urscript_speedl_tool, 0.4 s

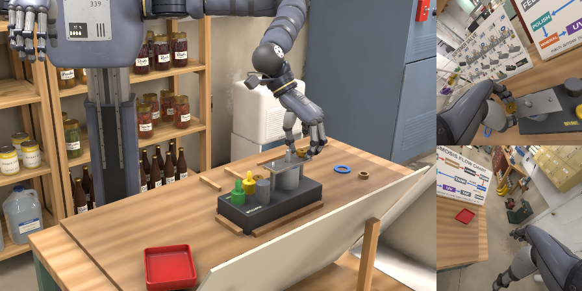R -340 221 991, 0 100 0, 4 0 -100, 96, tips 15 -12 123, 21 106 124, 4 106 125, -13 107 122, -28 104 102. L 192 468 1054, 0 100 1, -83 0 56, 27, tips 15 -25 125, 24 -68 126, 6 -68 126, -10 -40 64, -21 -39 57. Base. Camera 1445, 0 40 92, 100 0 0

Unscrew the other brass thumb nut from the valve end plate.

speedl(in_tool([0.000, 0.000, 0.000, 0.00, 0.00, 0.00]), a=5) # right
rq_move(0) # right
set_thumb([0.000, 0.000, 0.000]) # right
set_index([0.000, 0.000, 0.000]) # right
set_middle([0.000, 0.000, 0.000]) # right
set_ring([0.000, 0.000, 0.000]) # right
set_little([0.000, 0.000, 0.000]) # right
speedl(in_tool([-0.002, 0.002, 0.001, -0.01, -0.01, 1.62]), a=5) # left
rq_move(183) # left
set_thumb([0.000, 0.000, 0.000]) # left
set_index([0.000, 0.000, 0.000]) # left
set_middle([0.000, 0.000, 0.000]) # left
set_ring([0.000, 0.000, 0.004]) # left
set_little([-0.001, 0.000, 0.003]) # left
set_base([0.000, 0.000, 0.000])
